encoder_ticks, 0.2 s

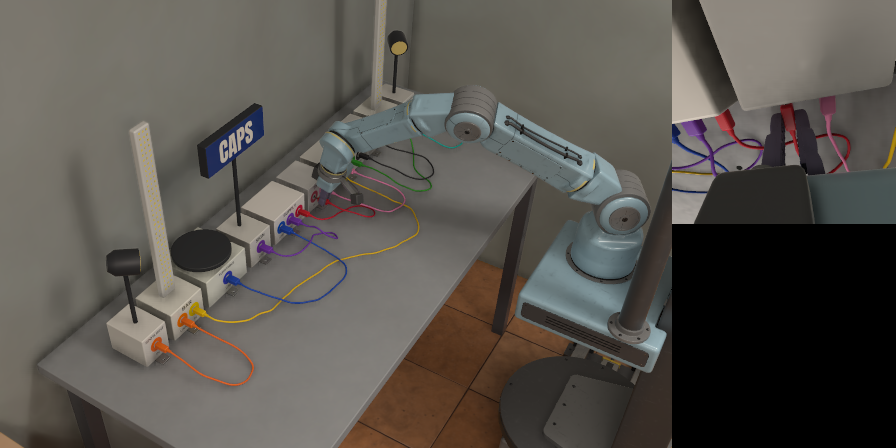R joints -29 55 -19 72 3 49 -4, 708 214 48, 25 1 -97, 1 -100 0, 12. Torso joints 465. Base. Camera -159 1543 1286, 41 -65 -64, -84 -54 1
1715,2670,1834,2862,2084,2608,2000,12,465,0,0,2048

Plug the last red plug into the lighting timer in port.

1718,2675,1834,2850,2082,2615,1998,0,465,0,0,2048
